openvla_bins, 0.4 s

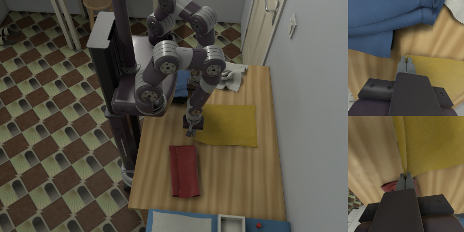R 90 84 1482, 0 57 82, 100 8 -6, 6. L 115 -104 1611, 1 56 83, 100 7 -6, 5. Base. Camera 2140, -1 -57 -83

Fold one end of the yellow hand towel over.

127 129 129 128 128 128 20 127 128 128 128 128 128 19 128 128 128
